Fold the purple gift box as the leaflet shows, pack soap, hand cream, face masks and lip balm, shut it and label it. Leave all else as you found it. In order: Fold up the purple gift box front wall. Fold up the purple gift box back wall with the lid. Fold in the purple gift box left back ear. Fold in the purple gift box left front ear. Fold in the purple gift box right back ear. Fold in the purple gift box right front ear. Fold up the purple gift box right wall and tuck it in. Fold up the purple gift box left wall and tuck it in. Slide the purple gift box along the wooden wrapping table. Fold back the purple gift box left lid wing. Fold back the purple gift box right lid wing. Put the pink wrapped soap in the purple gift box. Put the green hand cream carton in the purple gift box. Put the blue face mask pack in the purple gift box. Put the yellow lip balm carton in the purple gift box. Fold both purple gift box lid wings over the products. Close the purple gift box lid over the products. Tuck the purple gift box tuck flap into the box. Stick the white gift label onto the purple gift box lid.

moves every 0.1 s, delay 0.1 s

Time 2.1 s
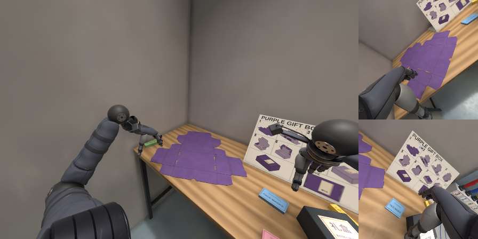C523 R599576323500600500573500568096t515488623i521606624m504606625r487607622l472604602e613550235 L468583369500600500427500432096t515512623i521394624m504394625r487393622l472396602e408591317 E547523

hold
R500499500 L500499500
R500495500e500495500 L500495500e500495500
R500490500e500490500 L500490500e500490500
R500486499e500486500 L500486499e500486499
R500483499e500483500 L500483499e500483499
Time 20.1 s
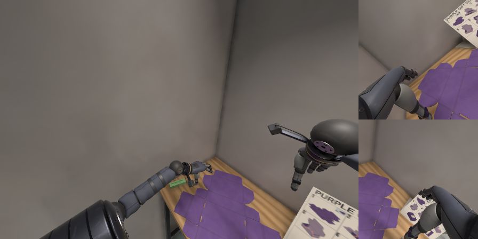C523 R598576323500600500573500568096t515488623i521606624m504606625r487607622l472604602e613550233 L539645383536591518418541459096t515512623i521394624m504394625r487393622l472396602e441621317 E547523

L501499500 B500500533
B500500530
L500500499500501500500 B500500526
L500500499 B500500521
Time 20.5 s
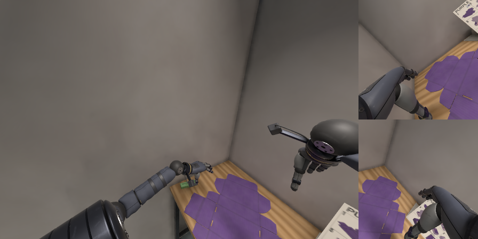C523 R598576323500600500573500568096t515488623i521606624m504606625r487607622l472604602e613550234 L539645383536591518418541459096t515512623i521394624m504394625r487393622l472396602e441621317 E547523

R500500499 B500500517
R501500498 L502500500 B500500513
B500500508
hold
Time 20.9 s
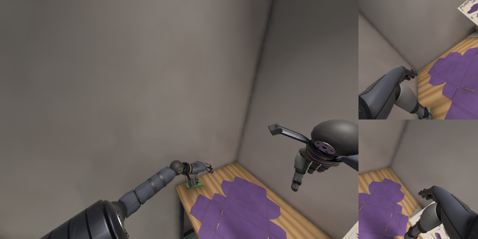C523 R599576323500600500573500568096t515488623i521606624m504606625r487607622l472604602e613550235 L539645383536591518418541459096t515512623i521394624m504394625r487393622l472396602e440621317 E547523

hold
hold
hold
R498501501501499501500
R495504503502498503500
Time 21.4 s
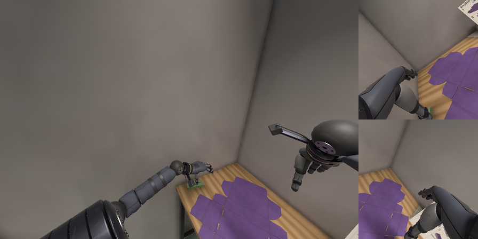C523 R598576323500600500573500568096t515488623i521606624m504606625r487607622l472604602e613550235 L539645383536591518418541459096t515512623i521394624m504394625r487393622l472396602e440621317 E547523

R492506505503498505500
R489508508504497507500e501505499
R486509509505496509500e502506498
R483510510506495510500e502509498
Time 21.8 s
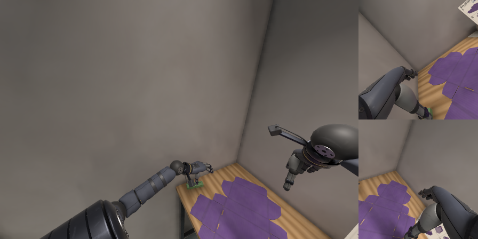C523 R594579326491599505570503571096t515488623i521606624m504606625r487607622l472604602e613553235 L539645383536591518418541459096t515512623i521394624m504394625r487393622l472396602e440621317 E547523

R479512512507495512500e501512499
R476512512508495515500e501516498
R474510512509494518500e502517497 L499499501
R471507512510494520500e502517496
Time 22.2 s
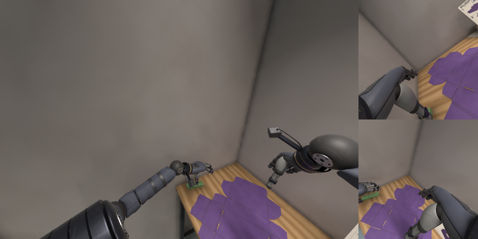C523 R583584332470594514563509577096t515488623i521606624m504606625r487607622l472604602e614558234 L539645383536591518418541459096t515512623i521394624m504394625r487393622l472396602e440621317 E547523

R469506511511495521500e502519495
R468502510511496524500e501520496
R468498509512497526500e501520495
R469493509513498528500e501522493
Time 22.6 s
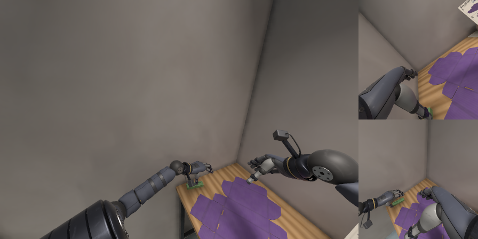C523 R568585337439575525553515584096t515488623i521606624m504606625r487607622l472604602e615566233 L539645383536591518418541459096t515512623i521394624m504394625r487393622l472396602e440621317 E547523

R472489507513499530500e500524492
R477485504513500532500e500525490
R483480502513502535500e499526490
R489477501512504538500e497528490
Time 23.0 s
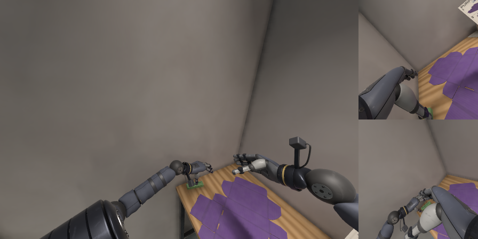C523 R556578340413534535543521588096t515488623i521606624m504606625r487607622l472604602e615576229 L539645383536591518418541459096t515512623i521394624m504394625r487393622l472396602e440621317 E547523

R497475499511505540500e496528489
R506474497509506544500e494530488
R514476494507507549500e491533488
R523480491505507556500e488536487
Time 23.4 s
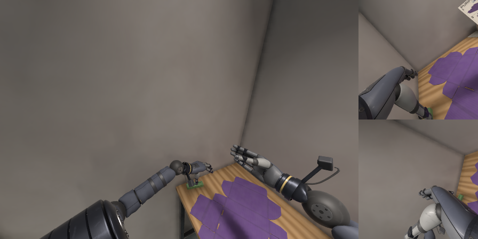C523 R556564340415470543533533588096t515488623i521606624m504606625r487607622l472604602e613588224 L539645383536591518418541459096t515512623i521394624m504394625r487393622l472396602e440621317 E547523

R532486487503505563500e483540486 L500500499
R539496484502503569500e480541485
R541507482502500569500e477538485
R539517481503497567500e476535486
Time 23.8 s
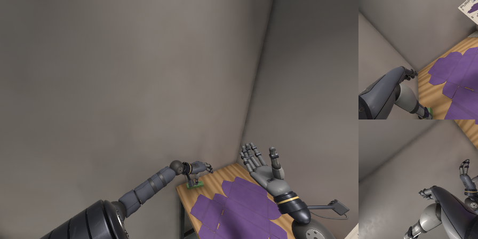C523 R573558334481413546497547588096t515488623i521606624m504606625r487607622l472604602e607604218 L539645383536591518418541459096t515512623i521394624m504394625r487393622l472396602e440621317 E547523

R536525479505496564500e475533486
R534533479507497562500e474530485
R530538478509498559500e474527485
R525543476511499557500e473525485
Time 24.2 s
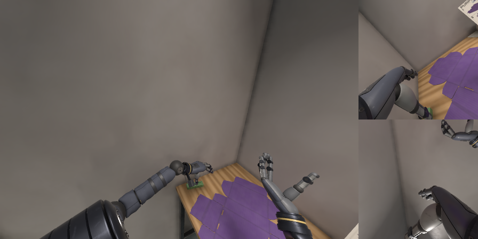C523 R593571325560431540458516589096t515488623i521606624m504606625r487607622l472604602e596619211 L539645383536591518418541459096t515512623i521394624m504394625r487393622l472396602e440621317 E547523

R521547475513501555500e473523484
R516548474514503552500e473520484
R511549473514505550500e473518484
R507549472514507547500e473516484
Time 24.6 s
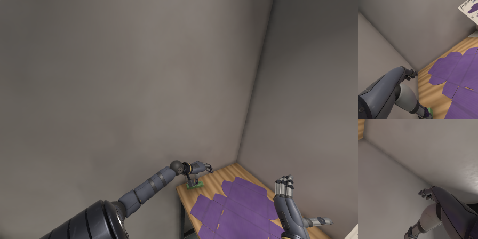C523 R603594313595492531468465588096t515488623i521606624m504606625r487607622l472604602e585629204 L539645383536591518418541459096t515512623i521394624m504394625r487393622l472396602e440621317 E547523

R502547472515509543500e474514485
R499544472514511540500e475512486
R496541472513512537500e476510486
R493538473513513533500e477508487
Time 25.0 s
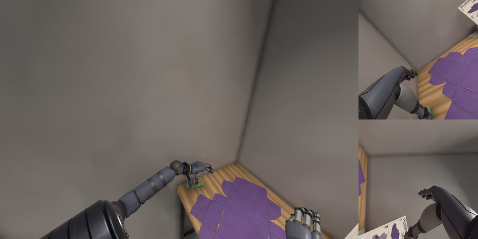C523 R603617300585548522513440579096t515488623i521606624m504606625r487607622l472604602e574635196 L539645383536591518418541459096t515512623i521394624m504394625r487393622l472396602e440621317 E547523

R492535474512514529500e479507488
R491531476510514526500e481506489
R491527478509514523500e482504490
R491523480508513520500e484503491
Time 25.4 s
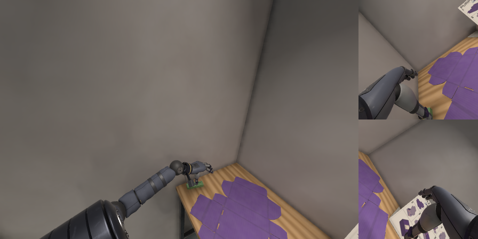C523 R599633289561577518555442561096t515488623i521606624m504606625r487607622l472604602e564638190 L539645383536591518418541459096t515512623i521394624m504394625r487393622l472396602e440621317 E547523

R491520482506511517500e486503492
R492517484505510515500e488502493
R493513486504509512500e491501495
R494509490503507508500e493501496
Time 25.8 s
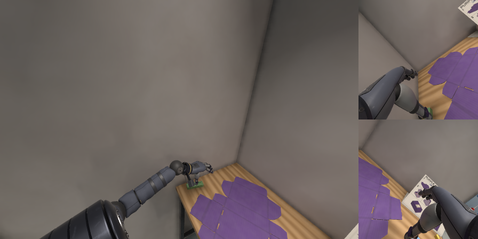C523 R594642281543589517577454545096t515488623i521606624m504606625r487607622l472604602e558640186 L539645383536591518418541459096t515512623i521394624m504394625r487393622l472396602e440621317 E547523

R496507493502505505500e495501497
R498504496501503503500
R500501498500501502500
R500500499
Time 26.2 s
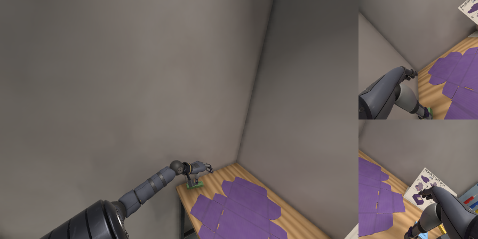C523 R593645278537591517583459538096t515488623i521606624m504606625r487607622l472604602e556640184 L539645383536591518418541459096t515512623i521394624m504394625r487393622l472396602e440621317 E547523

hold
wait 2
E486512
E459535
E426563
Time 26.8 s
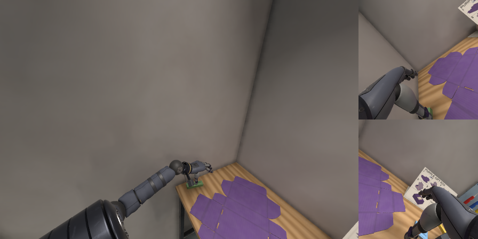C523 R592645279536591517583460539096t515488623i521606624m504606625r487607622l472604602e556640185 L537645384536591518419541458096t515512623i521394624m504394625r487393622l472396602e439621316 E547523

E398587
E383600
E385598
E404581
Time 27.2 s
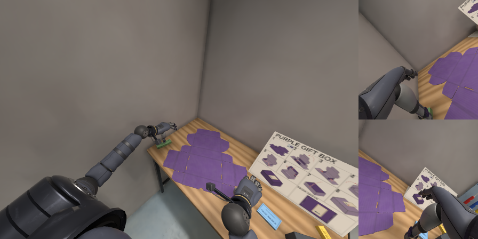C542 R566638312527591530562460567096t515488623i521606624m504606625r487607622l472604602e568633211 L476638389527591531440541431096t515512623i521394624m504394625r487393622l472396602e410614290 E525542

E438553
hold
hold
hold
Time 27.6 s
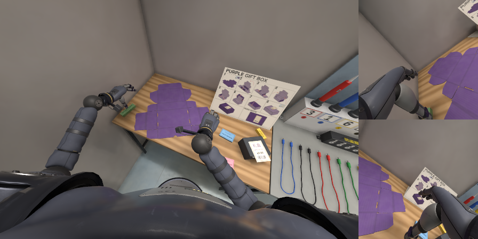C558 R536633333516591537537460584096t515488623i521606624m504606625r487607622l472604602e570628238 L426633376515591538466541415096t515512623i521394624m504394625r487393622l472396602e396609261 E506558

hold
hold
hold
R502507521501496500500t500502501i500498501m500498500r500498500l500498501e513496517 L502510507501494500500t500498501i500502501m500502500r500503500l500502501
R503514541501491500500t500506502i500497501r500494500l500496502e519494530 L503519513502488500500t500495501i500503501r500506500l500504502
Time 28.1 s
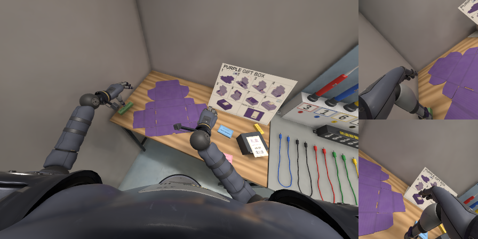C559 R534633335515591538535459584096t515488623i521606624m504606625r487607622l472604602e570628240 L424633376514591538468541415096t515512623i521394624m504394625r487393622l472396602e396609260 E505559

R505516550501490500500t500520504i500490503m500494501e516493531 L505523516502487500500t500480504i500510503m500505501
R505516550501490500500t500505501i500494501m500495500r500495500l500499501e513492529 L506522516502487500500t500496501i500506501m500507500r500505500l500503502
R505515548502490500500t500501499i500497500m500496500r500496500e512491528 L505522515502486500500t500497500i500504500m500511500r500505500l500505503
R504515547502489500500i500497498m500496499r500495500l500497502 L503522514502486500500t500498498i500505498m500511499r500509500l501505503
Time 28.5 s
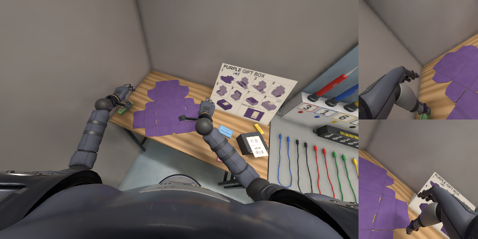C559 R536640356510591541522458588084t515499626i521596627m504600626r488600622l472601604e577624252 L426643382507590543486543411084t515501626i521404627m504401626r488400622l472400605e409617261 E505559

R504516548502489500500i500499498m500496500r500495500l500498501 L504522514502486500500t500493499i500503498m500505500r500505500l501508503
R505516549502490500500t500504499i500496498m500495500r500495500l500495503 L504522515502486500500t500491499i500504498m500505500r500508500
R505516549502490500500t500501499i500498499m500495500r500495500l500497501 L505522516502487500500t500496500i500507499m500505500r500505500l500506502e543507513
R504515549502489501500t500504500i500495500m500495500r500495500l501495502 L505521514501488501500t500496500i500504500m500505500r500505500l499502500e537503513
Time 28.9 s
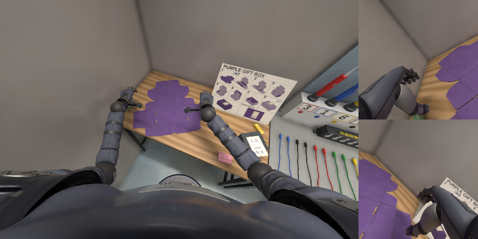C559 R538647378504590544508456589079t515499625i521592625m504595625r488593622l472597606e580620266 L427653389498589546505546411069t515494624i521409625m504410625r488410622l473412609e429624266 E505559

R503516548502489501500t500504500i500496500m500495500r500495500l500495502 L503512508501492501500i500505500m500505500r500504500e523501508
R503516548502489500500t500509500i500494500m500495500r500495500l500494501 L501503502t500492500m500502500
R502514545501490500500t500504500m500495500r500495500 Lt500499500m500502500
R502513542501491500500t500504500i500497500m500495500r500497500l500498500 Lr500501500
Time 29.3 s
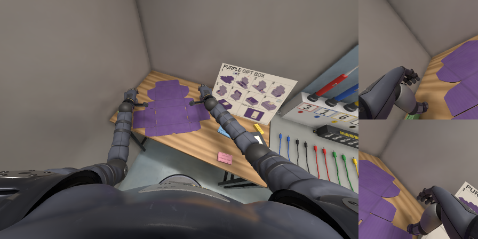C559 R539654399497589546493454589067t515505625i521586625m504589625r488587622l473587610e578612282 L428657392493588546513547413058t515488624i521415625m504415625r488414622l473416611e439624269 E505559

R502508529502494500500t500507500i500496500m500498500
R501502512t500516499i500491500m500497500
Rt500499500i501500500m500499500
R500499499t500496500i500503500 L500499499
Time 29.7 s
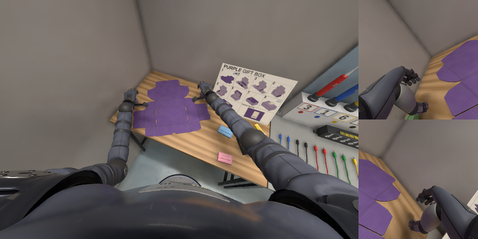C559 R540657409494588547487453587051t515516624i521579625m504585625r488585622l473583611e573604293 L428657392493588546513547413060t515490624i521416625m504416625r488415622l473416611e439624269 E505559

Ri500505500
hold
hold
R501513499 L501513498
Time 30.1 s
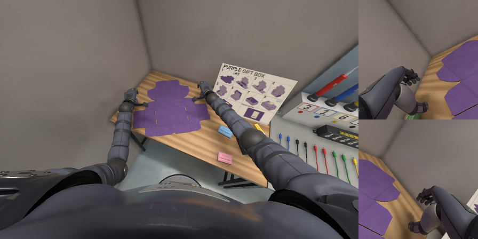C559 R540657409494588547487453587060t515509624i521584625m504585625r488585622l473583611e572604293 L428657392493588546513547413060t515490624i521416625m504416625r488415622l473416611e439624269 E505559

R502531496 L501531496
R501532492499499500500 L502533493
R500521490 L501520492500501500500
R501509486500502500500 L503508495500506500500
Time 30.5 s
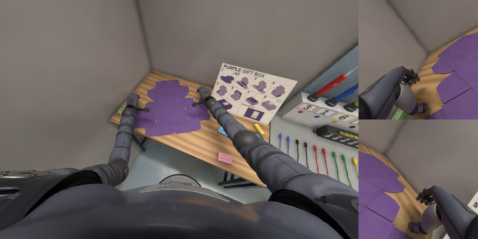C559 R541668407493588546487453587060t515509624i521584625m504585625r488585622l473583611e566605293 L429668390493588546512547413060t515490624i521416625m504416625r488415622l473416611e440625268 E505559

R501502480500505500500 L505501500500512500500
R501500476500506500500 L505499503500516500500
R501500475500507500500e505520470 L505499504500518499500
R501500477500506500500t500497500e502517473 L505500504500517499500
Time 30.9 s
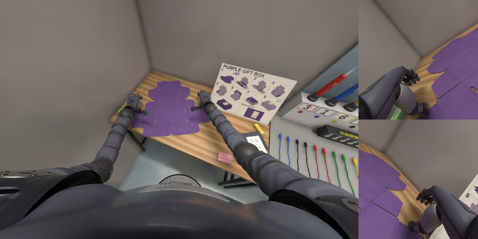C559 R541669398496589546493453588058t515511624i521584625m504585625r488585622l473583611e567613283 L431669391502588547495547412060t515490624i521416625m504416625r488415622l473416611e425622269 E505559

R500500480500505500500e498514476 L506501503500515499500
R500500481500506500500t500497500e496512478 L503501502499513500500
R501501479500506500500t500497500 L498500500499507500500
R501501477500506500500 L497500499
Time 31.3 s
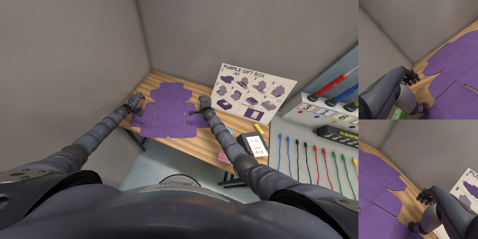C559 R541669389500589547501453589059t515510624i521584625m504585625r488585622l473583611e567619272 L433669392511588546477547415060t515491624i521416625m504416625r488415622l473416611e405608278 E505559

R500500475500507500500
R500500475500507500500t500497500e497509476
R501501476500506500500e504507479
R501501476500506499500e506505481
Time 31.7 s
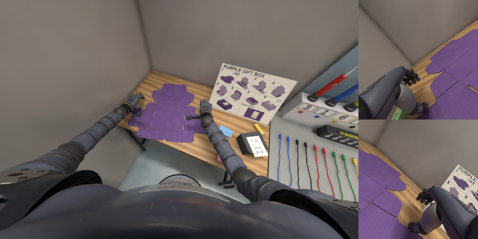C559 R542669378505589546510453588060t515509625i521584625m504585625r488585622l473583611e566624261 L433669392512588545477547415059t515490624i521416625m504416625r488415622l473416611e403606280 E505559

R501501475500507500500e507504482
R501500475500507500500e508503484 L501500500
R501500476500507500500e508502485
R499500479500506500500e507501488 L500500500
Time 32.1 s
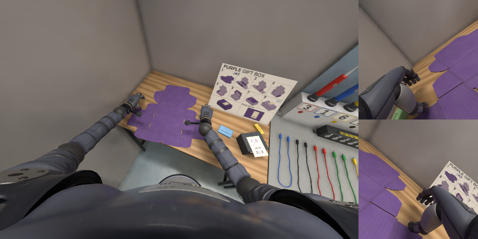C559 R543669367510588546519453586060t515509625i521584625m504585625r488585622l473583611e569626253 L433669392512588545477547415059t515490624i521416625m504416625r488415622l473416611e403606280 E505559

R499501487e504501494 L499500500
Rt499498499
hold
hold
hold
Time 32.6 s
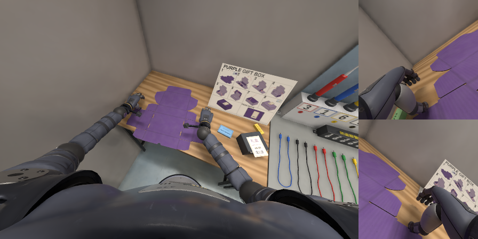C559 R542669362512588545523453586060t515509624i521584625m504585625r488585622l473583611e571626249 L433669392512588545477547415060t515490624i521416625m504416625r488415622l473416611e402606280 E505559

R489487503497495499500t499498500e511496512 L505489490501500500500
R475477505493489499500t499495500i500503500m500503500r500503500l499505499e517492522 L509479479502500499500r500503500l499497499
R460483504489482499500t500497501e511491528 L513483466504500499500t500494500i500503500m500502500l499499499
R448496502486476498500i500504500m500503500r500504500l499507498e503490533 L517492455505500499500t500497500m500503500r500503500l499496499
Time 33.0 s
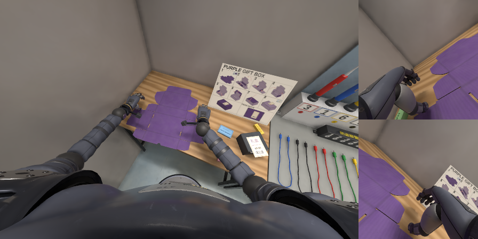C559 R535664363508591540512460591065t514506624i521586625m504586625r488587622l473586610e574625254 L436664386513587547478549416060t515490624i521416625m504416625r488416622l473417611e402610272 E505559

R444501502485473498500t501499500i500503500m500503500r500503500e498487539 L518498450505500499500t500492500i500504500r500502500l499500498
R443501503484473499500t501497500i500504500m500504500r500504500l500505498e493483543 L518498450505500498500t501483498i500509499m500505499r500503500l499501498
R443502503484473499500i500504500m500504500r500504500l500504499e486480546 L519498449505500498500t500498500i500501500m500501500l500501499
R444503503485474498500 L519498449505500499500t500493499i500506500m500505500r500503500l500502499
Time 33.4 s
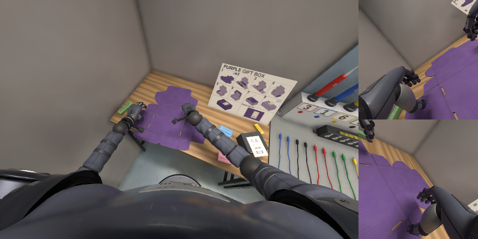C559 R510664364499598519473482595072t515503624i521590625m504590625r488591622l473591608e573619271 L443662364514583554479555420040t516477624i521423625m504420625r488420622l472418609e408619247 E505559

R456508503489480499500t500499500 L519498450505500499500t499507500i500499500m500502500l500502500
R470514502493487500500 L519498450505501498500t500502500i500503500m500503500r500504500l500503500
R484521501496494500500 L520498450505501498500t500499500m499500500l500504500
R493523501 L520499450505500498500t500491499i500504500m500501500l500503500
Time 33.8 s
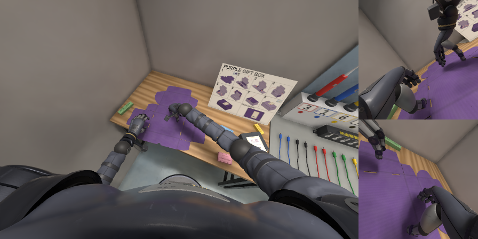C559 R493669364499600503449497586076t515501624i521592625m504592625r488593622l472594607e564612285 L452661342516579560479562424042t515481624i521425625m504423625r488423622l472420609e416619224 E505559

R498515500500500501500 L520503452505500498500t500499500i500501500r500501500
L519509455507500498500t500504501m500502500
L518522464509500498500i500499500e510493481
L516532474509500497500e508501497
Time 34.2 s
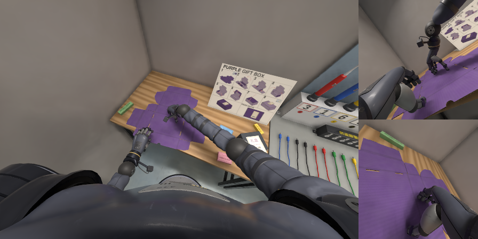C559 R491673365498600502448497585077t514500624i521592625m504592625r488593622l472594607e560611287 L460663322518572567481570431039t515479624i521426625m504425625r488425622l472423609e423614206 E505559

Rt502502501 L511528493507500498500t500501500
L507517509504501499500
L506503516500501499500
R502507499t503503501 L504490517496500501500
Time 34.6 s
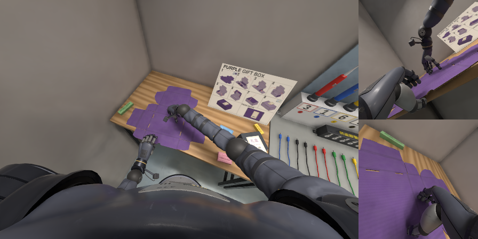C559 R491673365498600502448498585077t514500624i521592625m504592625r488593622l472594607e560611287 L465673320520565574483576438041t515481625i521426625m504425625r488425622l472423609e427616208 E505559

L504477516492500502500t500499500
L504470517488500503500t500497500
L506470521486500504500t501493499
Rt504503500 L508473527486500504500t502490499
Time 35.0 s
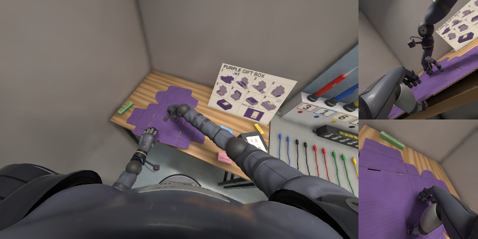C559 R491673365499600502448498585076t513501625i521592625m504592625r488593622l472594607e560611288 L467664326517575563480566427047t513488625i521426625m504425625r488425622l472423609e429617208 E505559

R503509499 L510479532485500504500t502489499
Rt505502500 L511485535484500504500t503488499e522518536
L511493536484500504500t504487499e512518547
L510500536485500504500t505487499e502515553
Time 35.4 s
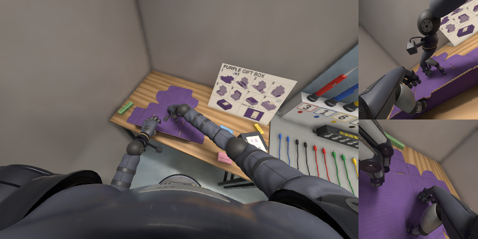C559 R491673365499600502448498585075t514502624i521592625m504592625r488593622l472594607e560611287 L470657339512589544477546414045t512486624i521426625m504425625r488425622l472423609e438623218 E505559

Rt504500500 L509507532486500504500t505487499e496510551
R501507498 L507512526488500503500t504489499e493505544
Rt505499500 L504516515493499502500t504490499e489501528
R501507498t505498501 L501517506t503492499e487499513
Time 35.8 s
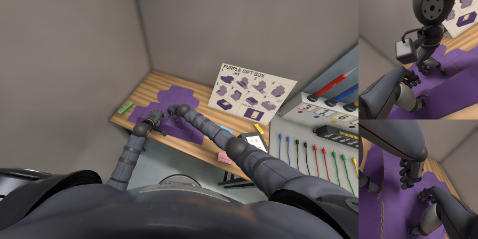C559 R491673365499600502448498585074t514504624i521592625m504592625r488593622l472594607e560611287 L473661350507596526475527407038t515478624i521426625m504425625r488425622l472423609e437627238 E505559

L500512502499500500500t502495499
Rt505497501 L500505499500500500500t501500500
L498493493503500499500t501502501e490498490
Rt505496500 L495482484506500498500t501504501e485496479
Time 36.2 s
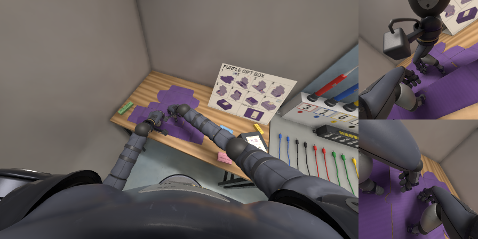C559 R491673365498600502448497585074t514503625i521592625m504592625r488593622l472594607e560611287 L473663350507596526475527407032t516472623i521426625m504425625r488425622l472423609e433627242 E505559

L491483474508500498500t501505501
Rt505497499 L488491468509500498500t500503500
Rt505496499 L483498466507500498500t499503500
L477502467503500498500
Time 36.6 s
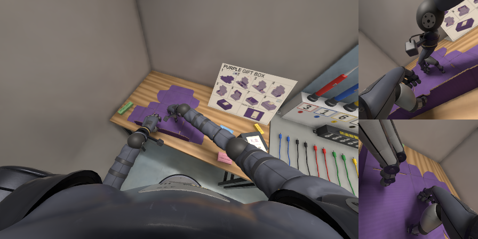C559 R491673365499600502448498585074t515503625i521592625m504592625r488593622l472594607e560611287 L469657338510592537476538411038t517479624i521426625m504425625r488425622l472423609e427624228 E505559

L468498469498501497500t499502500
Rt505495500 L462493471494502495500t499505500i500496500m500496500r500496500l500496500
L461498476491505489500t499506500i500494500m500495500r500495500l500495500
L463507482489508482500e418446518
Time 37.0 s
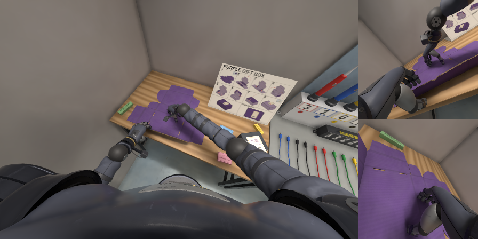C559 R491673365498600502448497585075t516502624i521592625m504592625r488593622l472594607e560611287 L455656324517593533476536410044t516482624i521424625m504423625r488423622l472421609e411614215 E505559

L467509488490507482500t499507500i500494500m500494500r500494500l500494500e426443531
Rt503497500 L474508493492505486500i500495500r500495500l500495500e443448537
L481507494493504489500t500504500e455450545
Rt502499500 L484506495494503490500e463448555
